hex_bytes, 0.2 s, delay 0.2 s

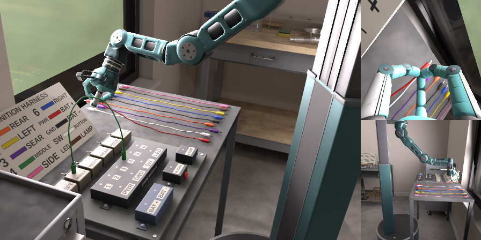R -275 541 1148, -46 86 24, 1 -26 97, 1, tips 0 -10 136, 5 3 133, -9 5 136. Base. Camera 1397, 3 46 89, 100 -6 0

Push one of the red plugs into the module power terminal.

800800800800800800FFF8008008007E77F47F5800800800800800800
